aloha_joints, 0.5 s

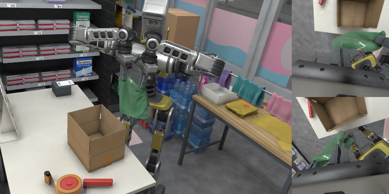R joints 113 23 -79 106 -67 99 -51, 348 -33 431, 5 5 -100, -66 -75 -7, 5. L joints 115 34 -84 105 -64 96 -146, 378 79 432, 2 -12 -99, -66 -74 8, 5. Torso joints 482. Base. Camera 1444 454 956, -84 -28 -46, -36 92 12
[1.999, 0.585, -1.463, 1.825, -1.116, 1.675, -2.551, 0.05, 1.966, 0.408, -1.375, 1.853, -1.165, 1.736, -0.894, 0.05, 0.482, 0.000, 0.000, 0.000]

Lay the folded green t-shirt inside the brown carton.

[1.999, 0.590, -1.462, 1.833, -1.122, 1.672, -2.551, 0.00, 1.967, 0.404, -1.375, 1.850, -1.164, 1.739, -0.894, 0.00, 0.482, 0.000, 0.000, -0.206]
